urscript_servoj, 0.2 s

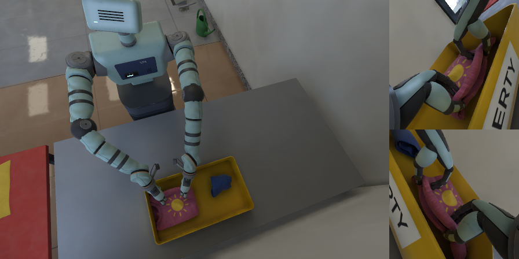R joints 96 29 -107 56 79 -29 60, 706 -62 35, 12 4 -99, 94 32 12, 22, tips 12 22 105, 18 57 106, 3 56 106. L joints 108 17 -147 50 15 7 138, 710 53 35, 12 -6 -99, -89 44 -14, 22, tips 12 -22 105, 18 -57 105, 3 -56 105. Torso joints 214. Base. Camera 782 41 998, -36 16 -92, 32 95 4
servoj([1.6710, 0.5038, -1.8652, 0.9711, 1.3838, -0.5100, 1.0437]) # right
rq_move(186) # right
set_thumb([0.012, 0.022, 0.105]) # right
set_index([0.018, 0.057, 0.106]) # right
set_middle([0.003, 0.056, 0.106]) # right
servoj([1.8893, 0.2940, -2.5707, 0.8809, 0.2601, 0.1183, 2.4106]) # left
rq_move(184) # left
set_thumb([0.012, -0.022, 0.105]) # left
set_index([0.018, -0.057, 0.105]) # left
set_middle([0.003, -0.056, 0.105]) # left
set_torso([0.214])
set_base([0.000, 0.000, 0.0000])

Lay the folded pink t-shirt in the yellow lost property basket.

servoj([1.6726, 0.5056, -1.8638, 0.9725, 1.3869, -0.5116, 1.0411]) # right
rq_move(145) # right
set_thumb([0.012, 0.016, 0.104]) # right
set_index([0.018, 0.063, 0.105]) # right
set_middle([0.003, 0.063, 0.105]) # right
servoj([1.8896, 0.2932, -2.5720, 0.8808, 0.2600, 0.1182, 2.4123]) # left
rq_move(145) # left
set_thumb([0.013, -0.016, 0.104]) # left
set_index([0.018, -0.063, 0.105]) # left
set_middle([0.003, -0.063, 0.105]) # left
set_base([0.000, 0.000, -0.0002])
